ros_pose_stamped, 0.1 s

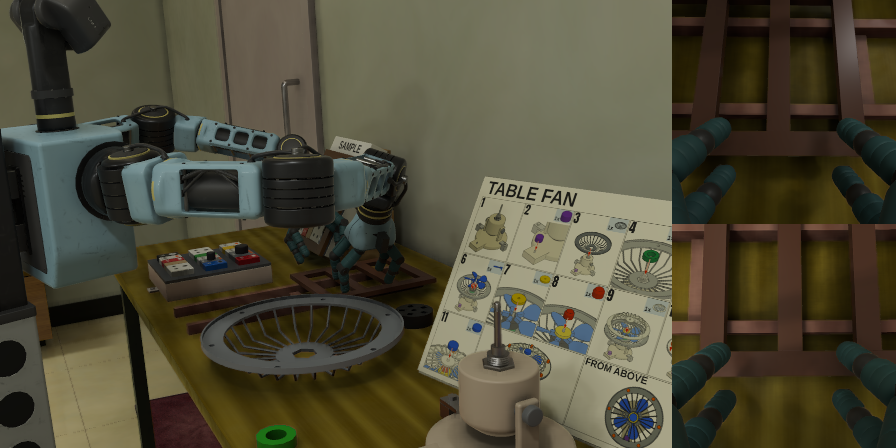R 472 -260 60, 11 41 -91, 97 -26 0, 69, tips 19 -43 131, 19 43 131, -19 43 131, -19 -43 131. L 522 -77 62, -15 -54 -83, -97 26 0, 69, tips 19 42 131, 19 -43 131, -19 -43 131, -19 43 131. Base. Camera -400 -1302 481, 60 77 -23, 78 -63 -6
right_pose: {position: {x: 0.4720, y: -0.2605, z: 0.0599}, orientation: {x: -0.774, y: -0.596, z: -0.172, w: 0.131}}
right_gripper: {position: 0.0692}
right_thumb: {thumb_x: 0.0187, thumb_y: -0.0429, thumb_z: 0.1313}
right_index: {index_x: 0.0186, index_y: 0.0425, index_z: 0.1314}
right_middle: {middle_x: -0.0186, middle_y: 0.0428, middle_z: 0.1309}
right_ring: {ring_x: -0.0186, ring_y: -0.0428, ring_z: 0.1311}
left_pose: {position: {x: 0.5219, y: -0.0768, z: 0.0624}, orientation: {x: 0.582, y: -0.759, z: 0.177, w: 0.233}}
left_gripper: {position: 0.0691}
left_thumb: {thumb_x: 0.0190, thumb_y: 0.0424, thumb_z: 0.1311}
left_index: {index_x: 0.0186, index_y: -0.0429, index_z: 0.1312}
left_middle: {middle_x: -0.0186, middle_y: -0.0428, middle_z: 0.1311}
left_ring: {ring_x: -0.0186, ring_y: 0.0432, ring_z: 0.1311}
base: {forward: 0.0000, left: 0.0000, turn_left: 0.000}

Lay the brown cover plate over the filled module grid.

right_pose: {position: {x: 0.4722, y: -0.2608, z: 0.0430}, orientation: {x: -0.774, y: -0.596, z: -0.172, w: 0.131}}
right_gripper: {position: 0.0695}
right_thumb: {thumb_x: 0.0187, thumb_y: -0.0421, thumb_z: 0.1306}
right_index: {index_x: 0.0186, index_y: 0.0421, index_z: 0.1312}
right_middle: {middle_x: -0.0186, middle_y: 0.0426, middle_z: 0.1310}
right_ring: {ring_x: -0.0186, ring_y: -0.0428, ring_z: 0.1307}
left_pose: {position: {x: 0.5213, y: -0.0767, z: 0.0446}, orientation: {x: 0.582, y: -0.759, z: 0.176, w: 0.233}}
left_gripper: {position: 0.0694}
left_thumb: {thumb_x: 0.0190, thumb_y: 0.0426, thumb_z: 0.1311}
left_index: {index_x: 0.0186, index_y: -0.0432, index_z: 0.1312}
left_middle: {middle_x: -0.0186, middle_y: -0.0433, middle_z: 0.1312}
left_ring: {ring_x: -0.0186, ring_y: 0.0428, ring_z: 0.1316}
